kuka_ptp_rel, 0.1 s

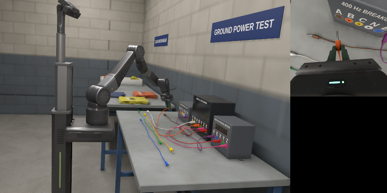R joints -40 55 68 -8 38 20, 638 369 943, 31 14 -94, 42 -91 0, 17. Torso joints 512. Base. Camera 84 -1546 1370, 18 97 -17, 98 -17 7

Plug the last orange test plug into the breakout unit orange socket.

PTP_REL {A1 -0.13, A2 0.86, A3 -0.86, A4 -2.03, A5 0.74, A6 5.31}
GRIP(0.0)
